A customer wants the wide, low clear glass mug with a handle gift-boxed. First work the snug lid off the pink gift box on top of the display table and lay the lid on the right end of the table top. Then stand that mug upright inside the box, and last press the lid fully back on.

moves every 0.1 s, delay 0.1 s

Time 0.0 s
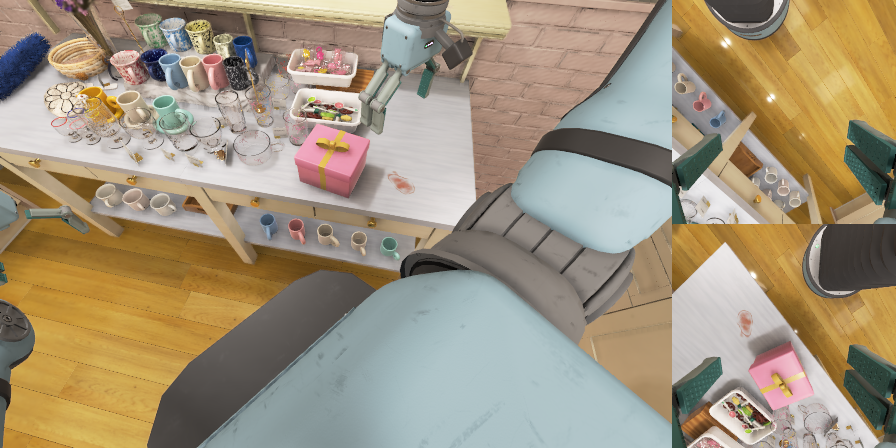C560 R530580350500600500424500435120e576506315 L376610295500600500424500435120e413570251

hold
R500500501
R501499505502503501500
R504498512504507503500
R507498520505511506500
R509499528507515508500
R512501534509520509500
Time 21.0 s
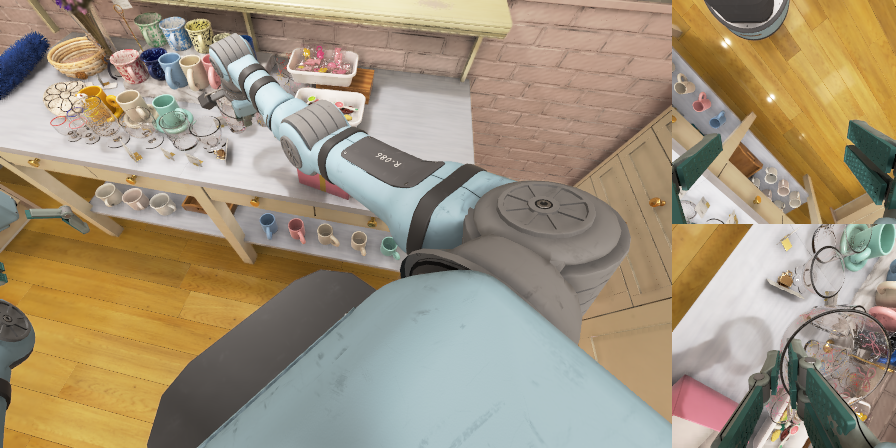C560 R445618393478588543460452578009e496570322 L376610295500600500424500435120e414570251

R514499495498499499500
R527500491496498497500
R539501488493497495500
R546502486492496495500
R550503484493496495500
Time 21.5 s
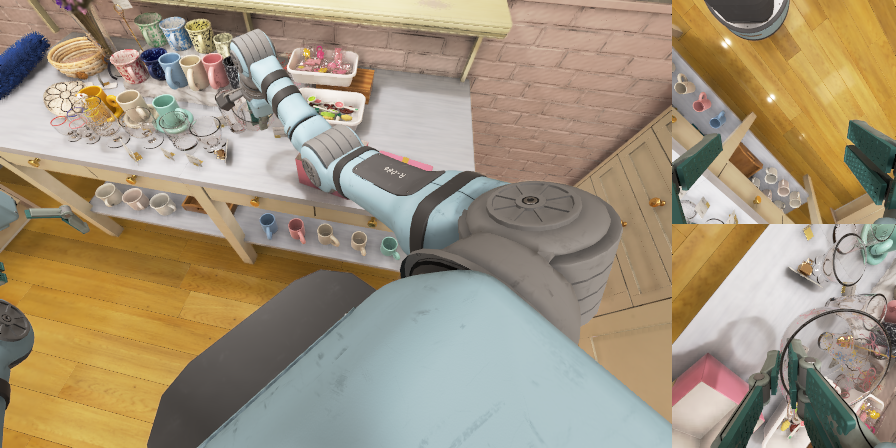C560 R460618388480592534453461579009e505584322 L376610295500600500424500435120e414570251

R551503484494496496500
R550503485495496496500
R550502484496496495500
R549502484496496495500
R549502485496496494500
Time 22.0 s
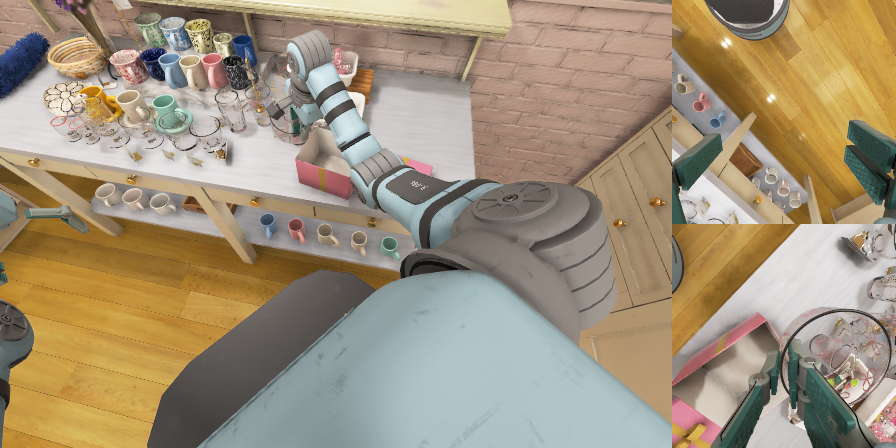C560 R487620379484595526445470578009e527595322 L376610295500600500424500435120e414570251

R547502486496497494500
R537502489498498496500
R526501492500498497500
R514500496
hold
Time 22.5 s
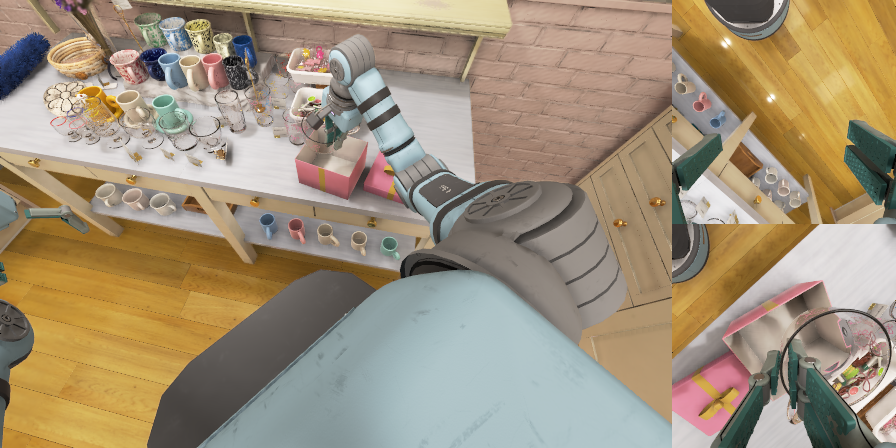C560 R503621374489597523440475576009e541597322 L376609295500600500424500435120e413570251

hold
hold
R500500499502500500500
R501502499504500500500
R501505500501501498500
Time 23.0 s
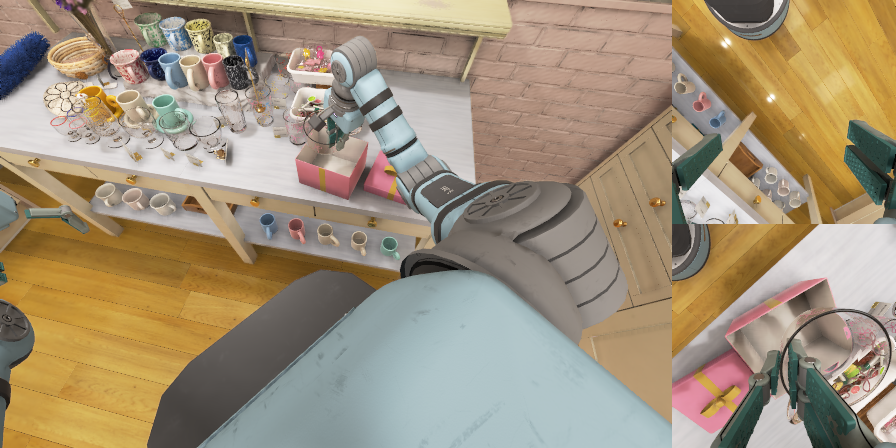C560 R504621374489596524440475576009e543598322 L376609295500600500424500435120e414570251

R500508500496501496500
R499515499494500496500
R500522499495500497500
R501526499495500498500
R501527499496500498500
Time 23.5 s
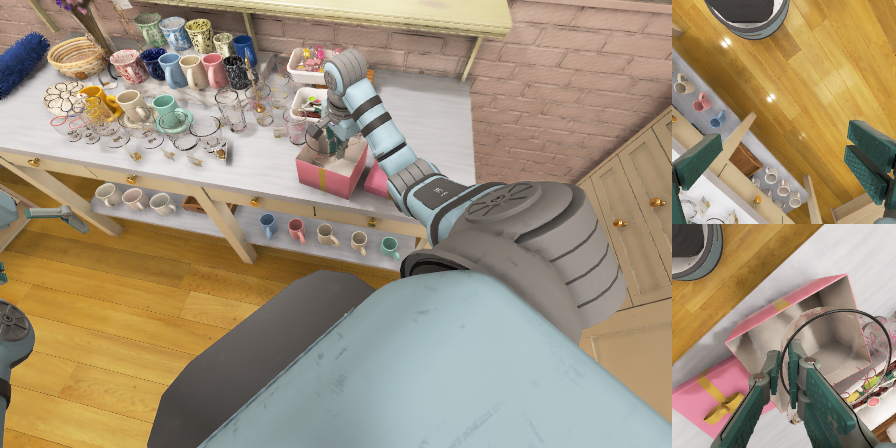C560 R504630374496599516439485578009e539599321 L376610295500600500424500435120e414570251

R500527499497500499500
R500527498497500499500
R500524499
R500518499
R500513499
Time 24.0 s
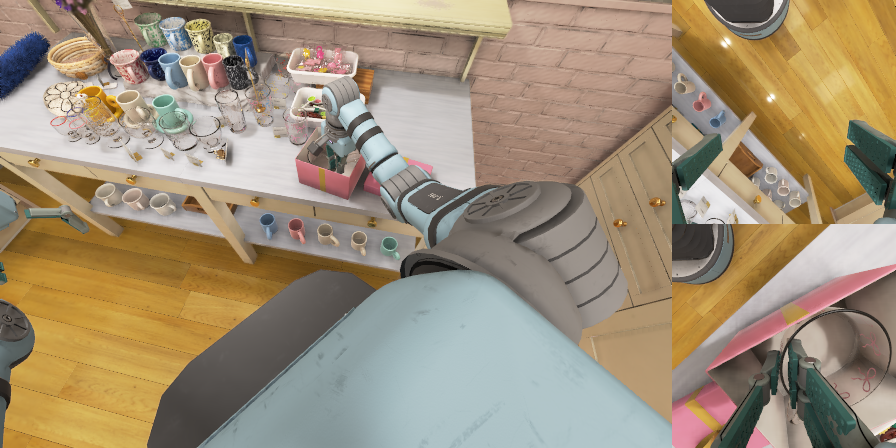C560 R504645374498600509439492578009e536601319 L376609295500600500424500435120e414570251

R500510499
R500507500
R501505500
R500502500
hold
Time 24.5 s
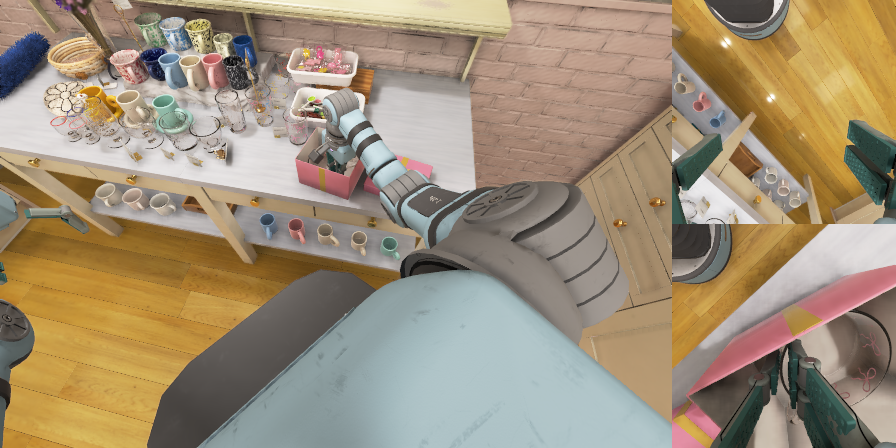C560 R504650374498600510439491578009e536602318 L376609295500600500424500435120e413570251

hold
hold
R500500500
R500501500
R500502499
R500499500
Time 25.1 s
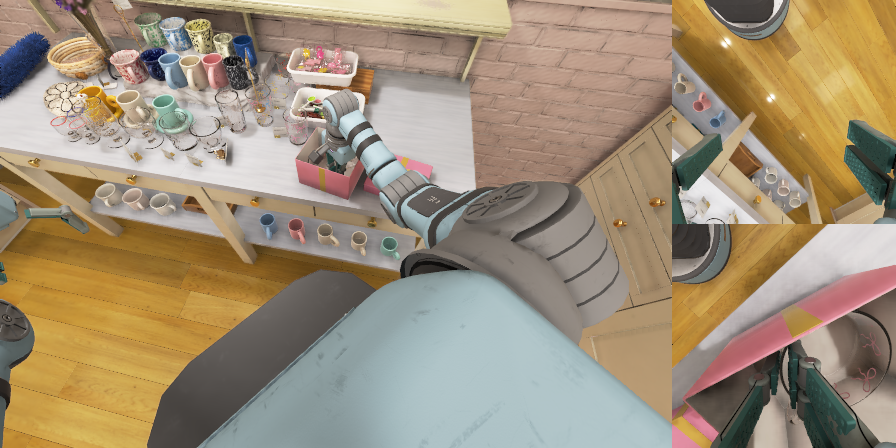C560 R504650374498599510439491578009e536602318 L376609295500600500424500435120e413570252

hold
R500499500
hold
hold
hold
R500500500500500500511
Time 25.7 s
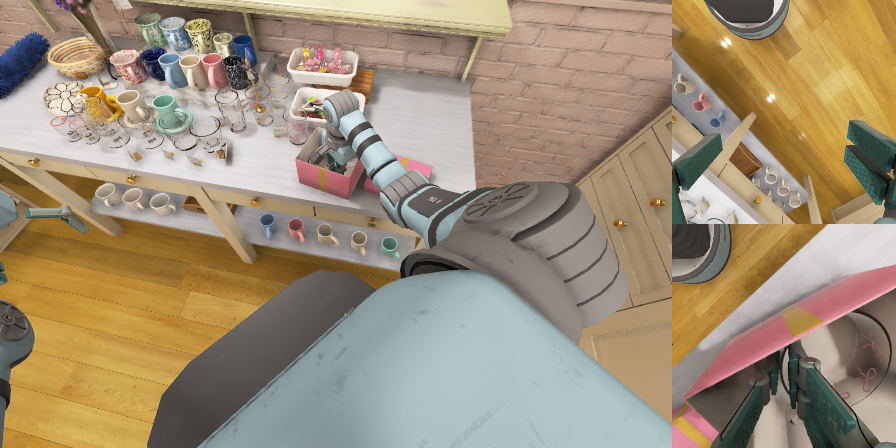C560 R504650374498600510439491578009e536602317 L376609295500600500424500435120e414570251

hold
hold
hold
R500499499
R500493499
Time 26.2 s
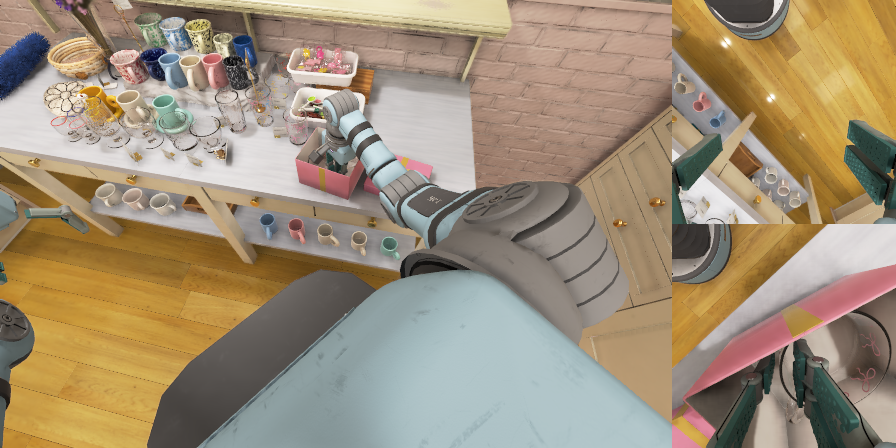C560 R504650374498600510439491578020e536602318 L376609295500600500424500435120e414570252

R500485500
R500476500
R500469500
R500466500501500501500
R500466500503500501516
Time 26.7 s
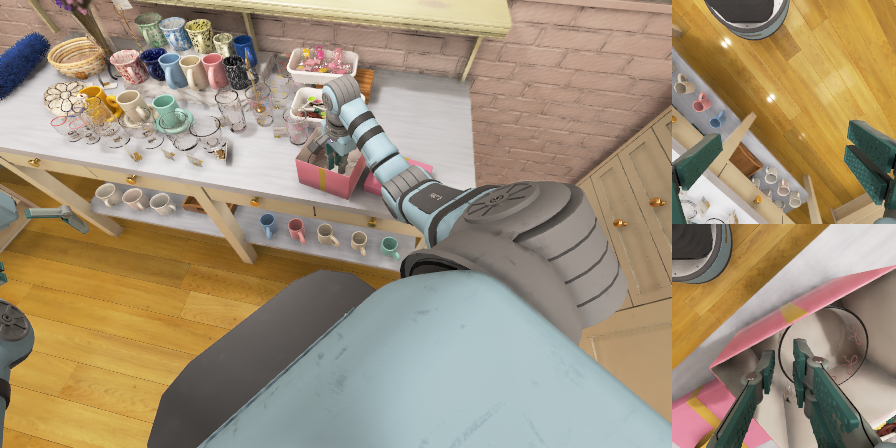C560 R504639374498599511439490578020e537600320 L376609295500600500424500435120e413570252

R504470500504502501500
R509477501504505502500
R517487502501510502500
R524496502497514501500
R528501502495517500500
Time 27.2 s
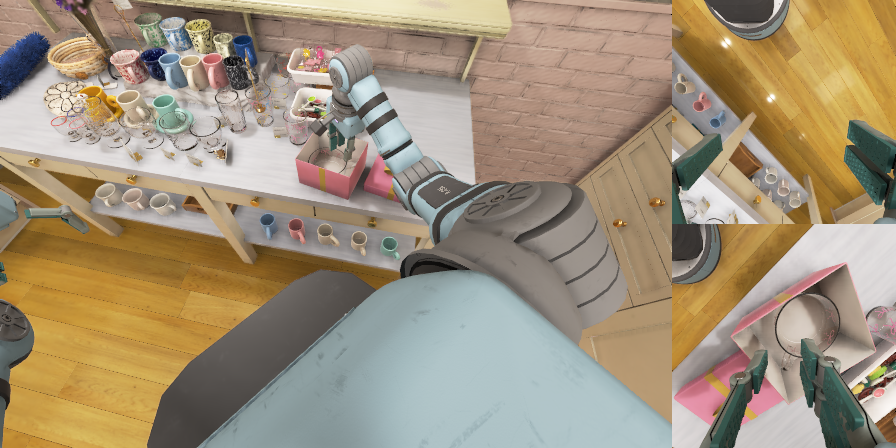C560 R509627375496599516448484584036e545597323 L376609295500600500424500435120e414570252

R529502502494517500500
R528502501493516500500
R528502501493517500500
R528501502495517500500
R529501502497516500500
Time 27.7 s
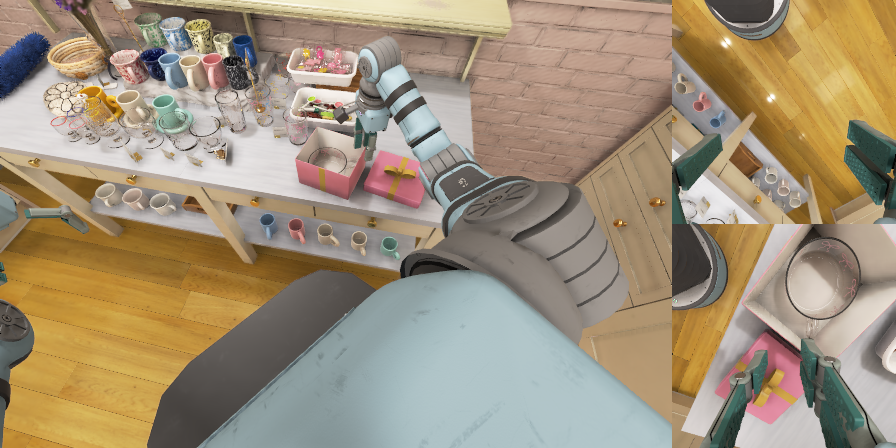C560 R523628376499600506474494596036e553593325 L376609295500600500424500435120e413570252

R528501502498516500500
R528502502499517500500
R528502502499517500500
R527501502498516500500
R525504502498516500500
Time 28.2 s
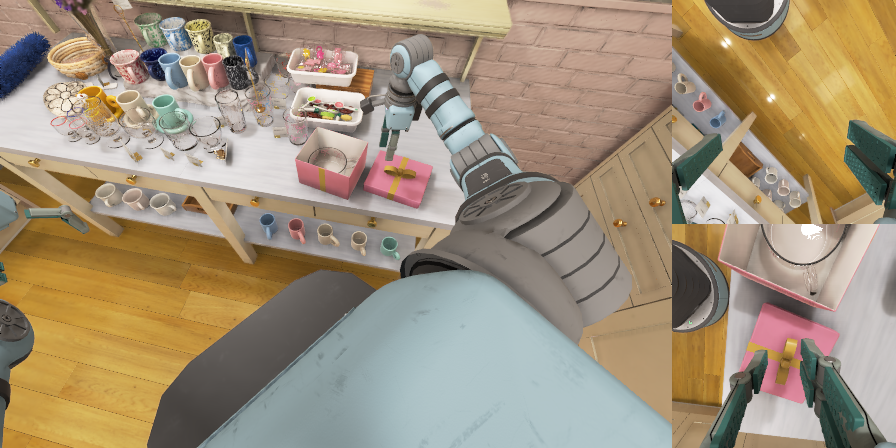C560 R539629377499600502506498600036e566587324 L376609295500600500424500435120e413570252

R520508501499515500500
R515518500499510500500
R511529501
R506530501
R502523500501500499500
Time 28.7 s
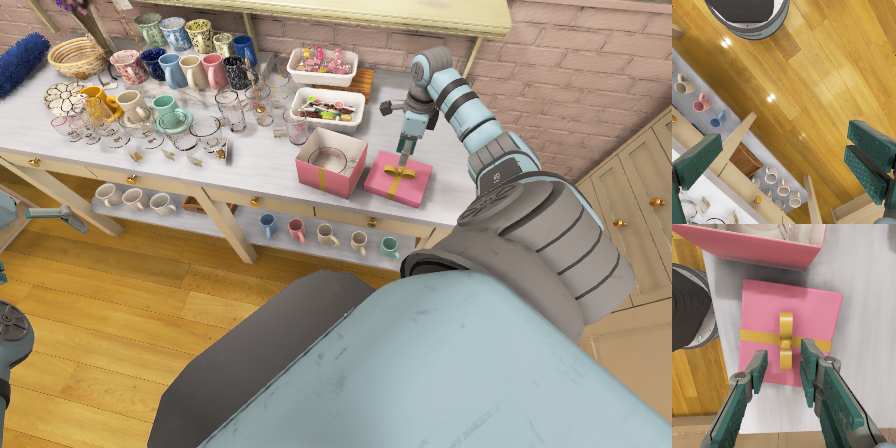C560 R549638378499600499527501596036e570587322 L376609295500600500424500435120e413570252

R499514499
hold
hold
hold
hold
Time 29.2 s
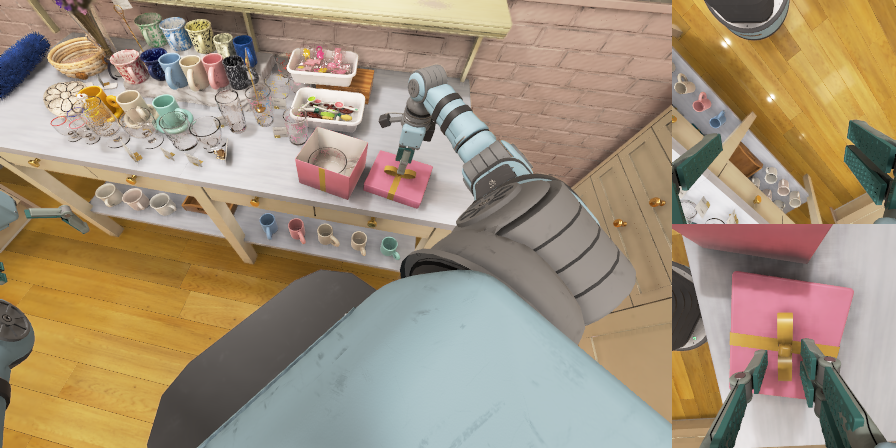C560 R549643378500600500527500596036e570589321 L376609295500600500424500435120e413570252

hold
R500500500
hold
R500500500
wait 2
R500506500500500500496
R500511500
R500513500
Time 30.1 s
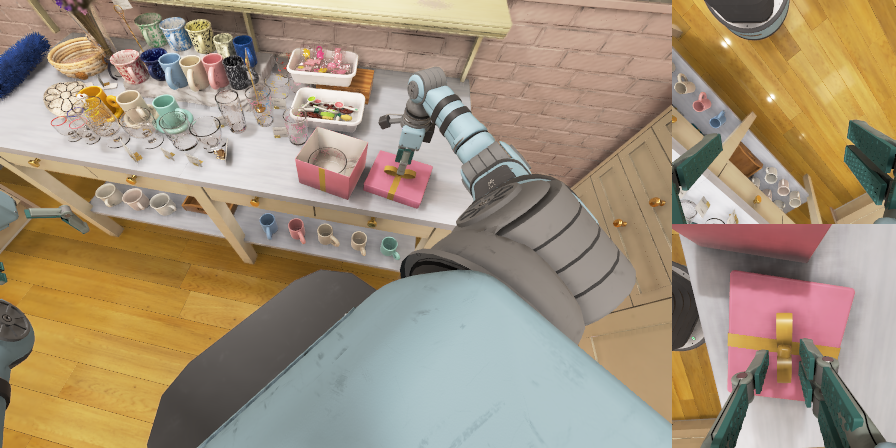C560 R549645378500600500527500596032e569589321 L376609295500600500424500435120e413570252

R500512500
R500511500
R500509500
hold
hold
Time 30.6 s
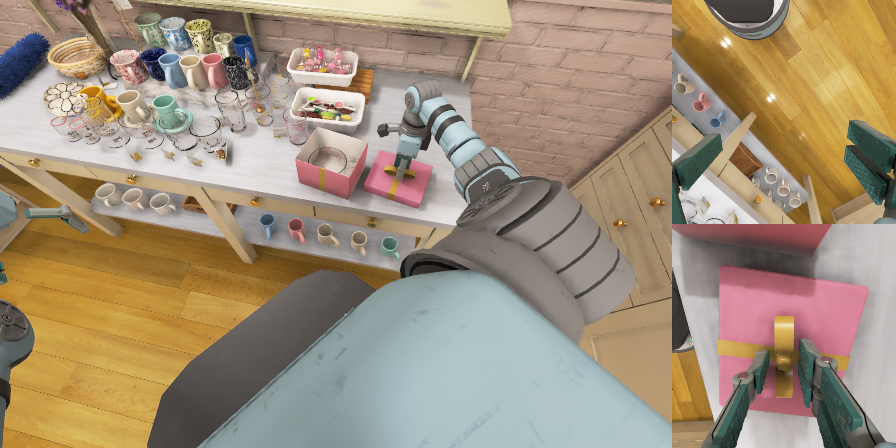C560 R549651378500600500527500596032e567591321 L376609295500600500424500435120e413570252

R500500500500500500468
hold
hold
hold
hold
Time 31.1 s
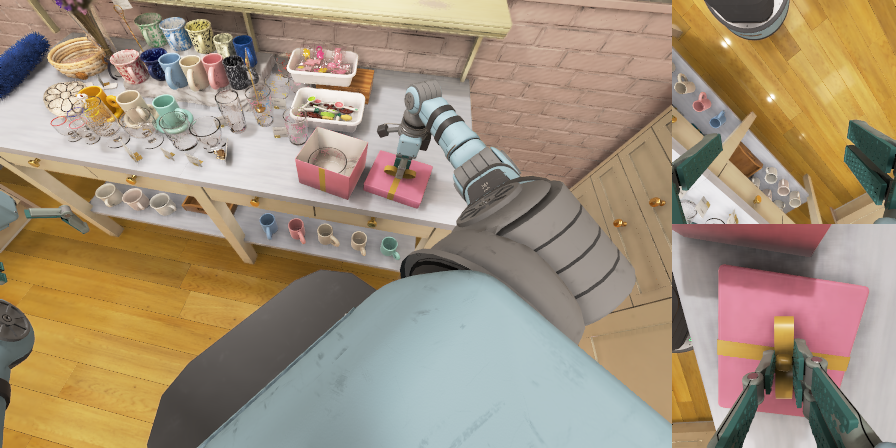C560 R549651378500600500527500596018e567591321 L376609295500600500424500435120e413570252

hold
R500491499
R500481499
R500467500
R500455500
R500448499
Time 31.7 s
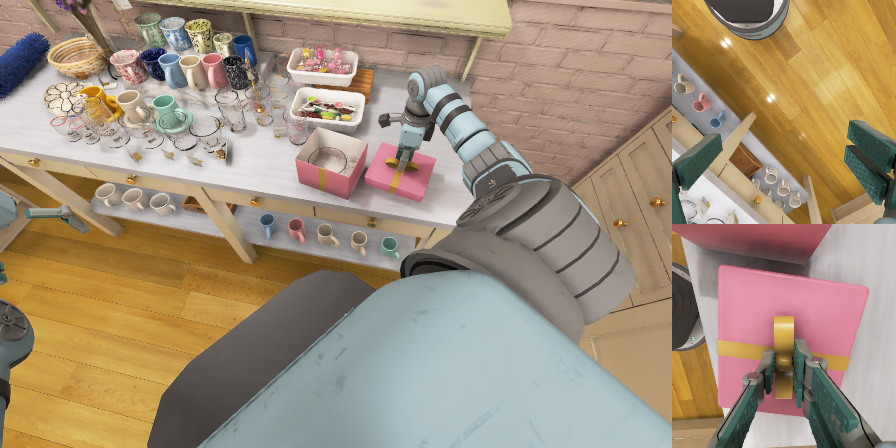C560 R549638378500600501527499596018e571586322 L376609295500600500424500435120e413570251

R496449500
R480464501500500501500
R463479503502500501500
R451491505505500501500
R447498506507500501500
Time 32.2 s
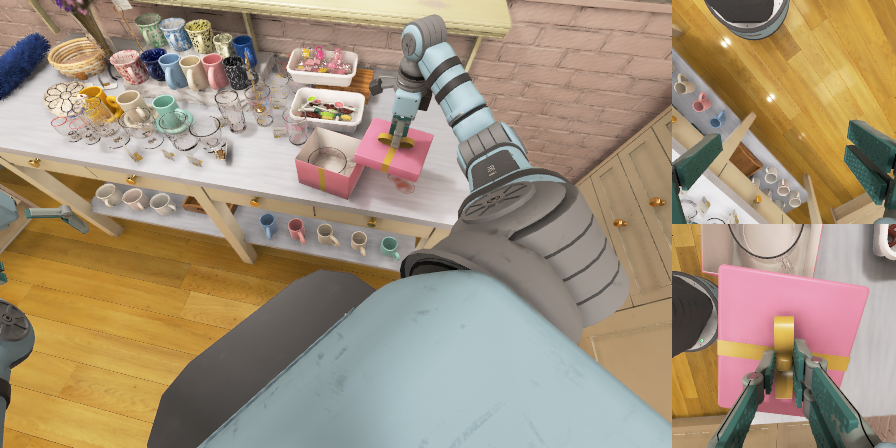C560 R536621379499600504527496596018e562585327 L376609295500600500424500435120e413570252

R446501505507500502500
R447501504506500503500
R447501504
R452501504500500501500
R462500503497500500500
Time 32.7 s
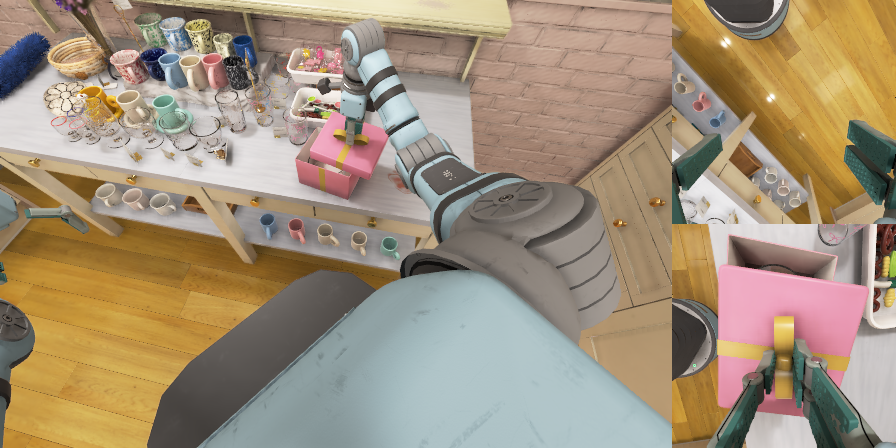C560 R510622382497599511527490596018e541590328 L376609295500600500424500435120e413570252

R475500502496500499500
R489500501
hold
R501499499500500501500
hold
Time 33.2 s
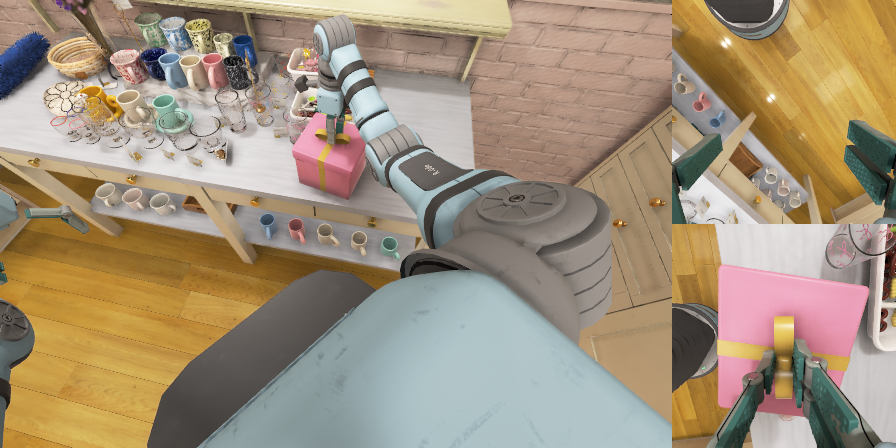C560 R501622382498600507528494596018e528587329 L376609295500600500424500435120e413570252

hold
hold
R500502500
R500504500
R500505500
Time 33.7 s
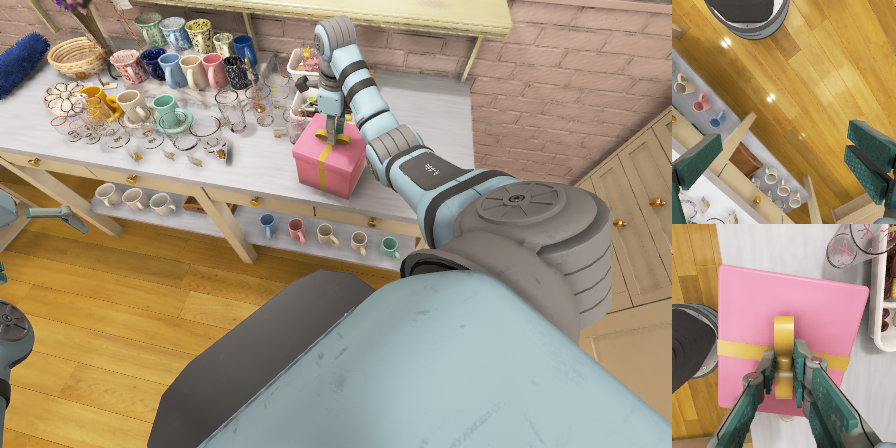C560 R501623382497600506528495596018e528587329 L376609295500600500424500435120e414570252

R500505500
R500505501
R499504502
R498502504
R498500505
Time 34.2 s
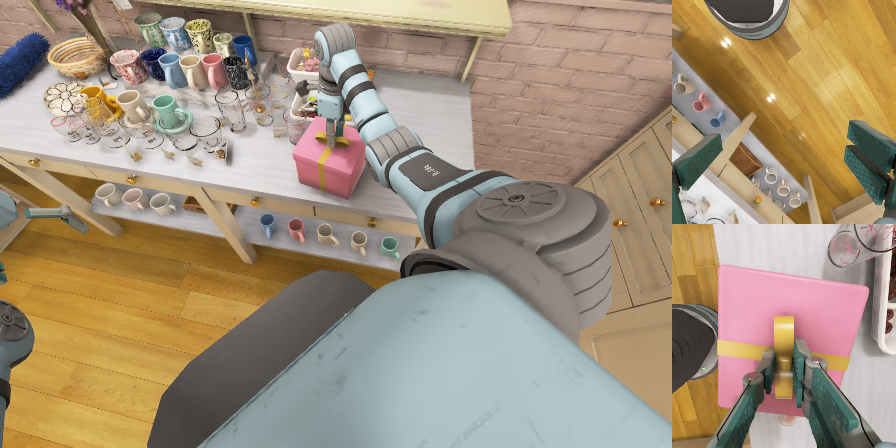C560 R500625383497600506527495596018e527587329 L376609295500600500424500435120e413570252

R499501504500500499500
R499503503499500499500
R499504502498500499500
R499504502498500499500
R499505502498500499500
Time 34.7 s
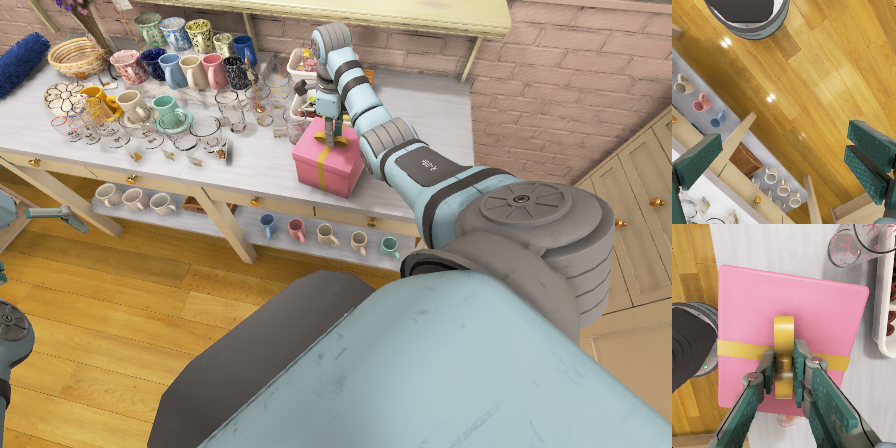C560 R500627385499600503527498596018e525583330 L376609295500600500424500435120e413570252

R499505502498500500500
R500507501499500500500
R500508501499500499500
R500506501
R499507501
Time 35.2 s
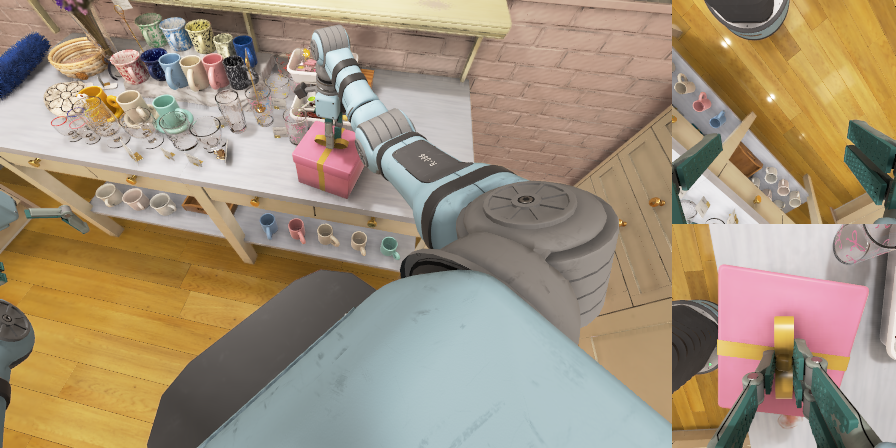C560 R500630386500600499527501596018e523581331 L376609295500600500424500435120e413570252

R500505500
R500507500
hold
hold
hold
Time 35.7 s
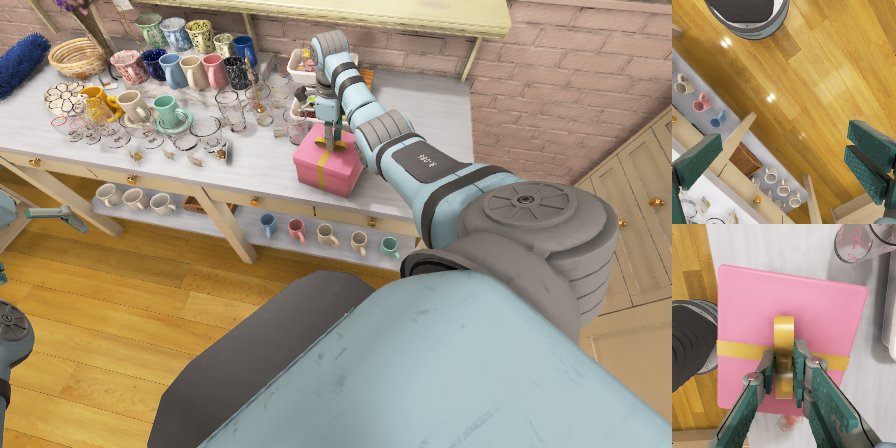C560 R500631386500600500527500596018e523581331 L376609295500600500424500435120e413570252

R500504501
R500505501
R500506500500499500500
R500507500500498500500
R500508501500497500500
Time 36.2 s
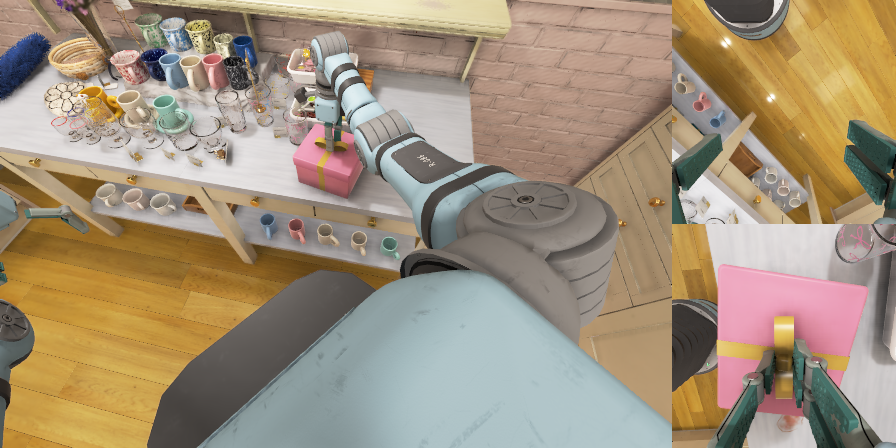C560 R499632386500600500526500596018e523581331 L376609295500600500424500435120e413570252

R500507501
R500506500500498500500
hold
R500503500500498500500
R500501501
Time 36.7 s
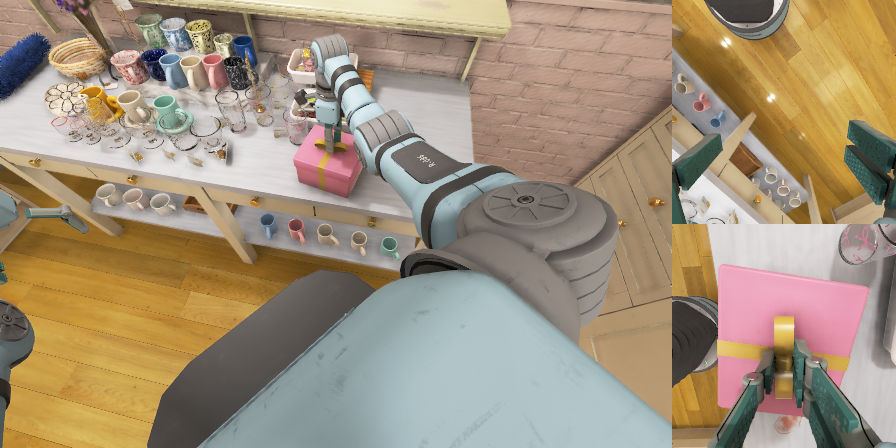C560 R499633386500600500524500597018e523582331 L376609295500600500424500435120e413570252

R500498501
R500496500500499500500
hold
hold
hold
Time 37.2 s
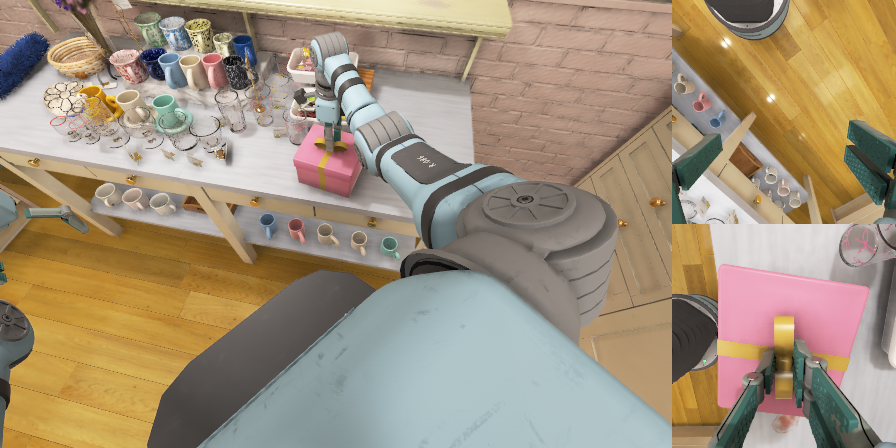C560 R499632385500600500522500598018e523582330 L376609295500600500424500435120e413570251

R501500500
R501503500
R500504500
R500506499
hold
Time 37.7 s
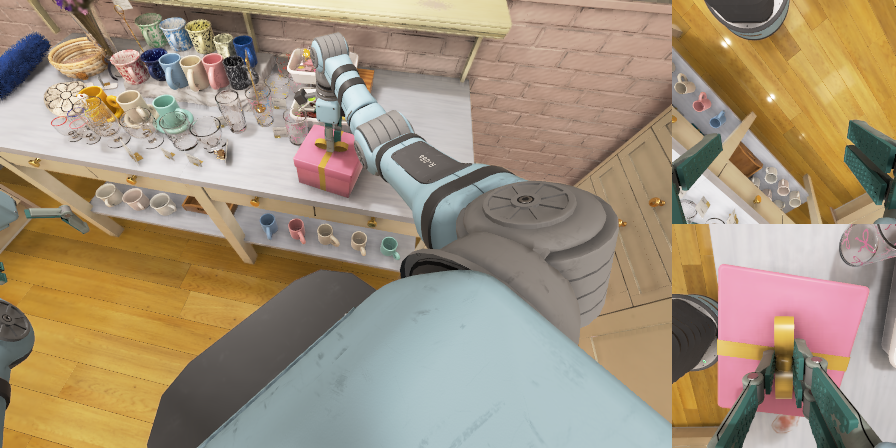C560 R500633386500600500522500597018e523581331 L376609295500600500424500435120e413570252

R500505500
R500502500
R500500500499500500516
R500500500
hold
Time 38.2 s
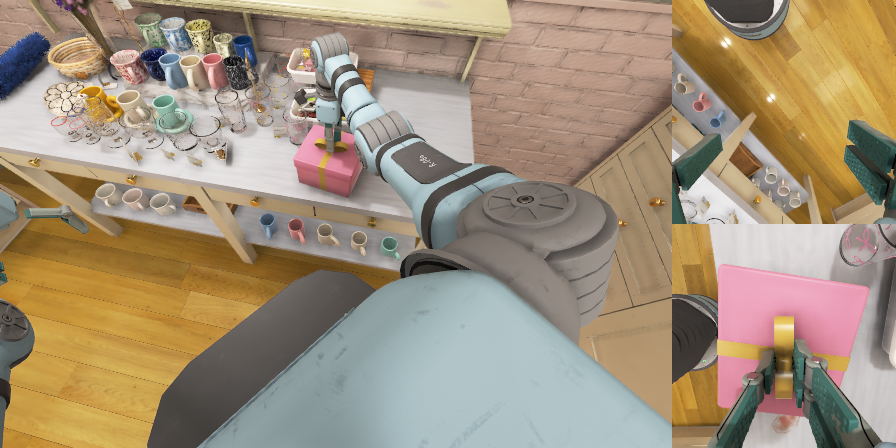C560 R500632386500600500522500597022e523582331 L376609295500600500424500435120e413570252

hold
R500498499501500501500
R500493500505500502500
R500487501509500503540
R500482500509500503540
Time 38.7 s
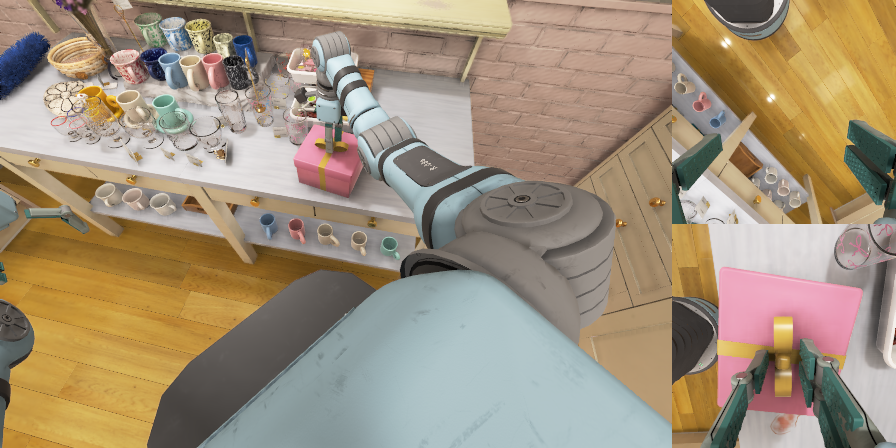C560 R499629386497600507522494597037e526586329 L376609295500600500424500435120e414570252

R500478500507500502540
R500471500505500502540
R500467500504500502540
R500473500505500502532
R500481501505500502500
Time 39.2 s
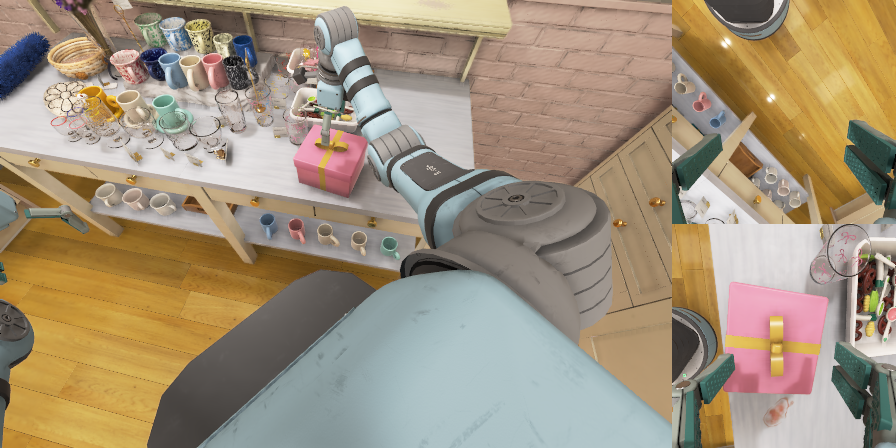C560 R499616386494598518523484596110e529587329 L376609295500600500424500435120e414570252

R500490500
R500497500
hold
hold
hold
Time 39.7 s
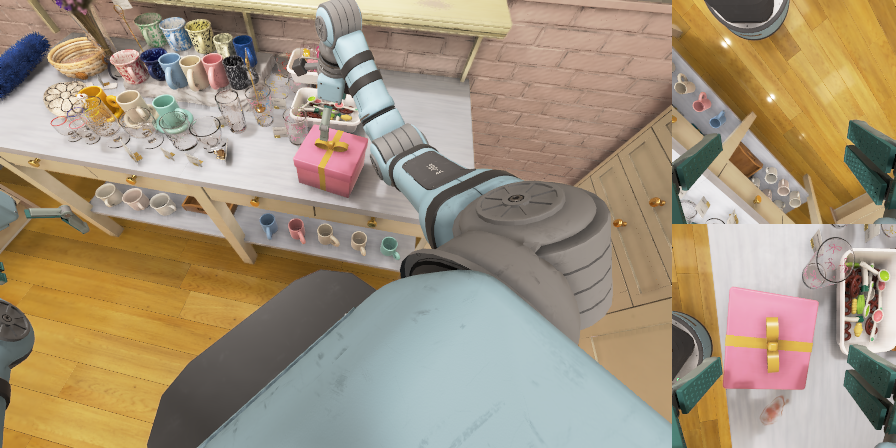C560 R499612386492597521523481595120e530587329 L376609295500600500424500435120e413570252

hold
hold
hold
hold
hold
